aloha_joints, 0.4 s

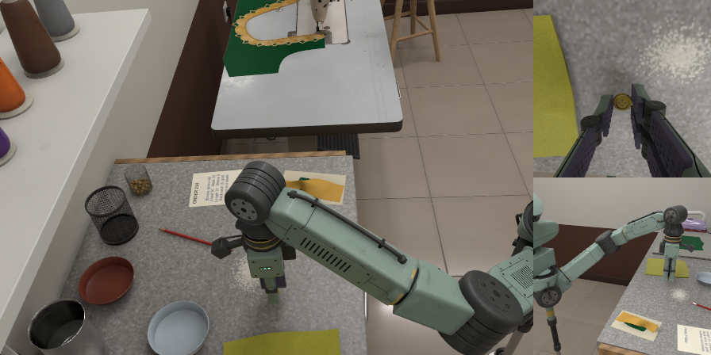R joints -53 119 73 67 -112 -115 153, 747 133 915, 0 0 -100, 8 -100 0, 20. Torso joints 393. Camera 642 622 1679, 12 -70 -70, -99 -6 -11
[-0.925, 2.074, 1.273, 1.161, -1.957, -2.014, 2.665, 0.17, 0.393]

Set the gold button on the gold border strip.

[-0.872, 2.115, 1.232, 1.274, -2.041, -2.008, 2.557, 0.12, 0.393]
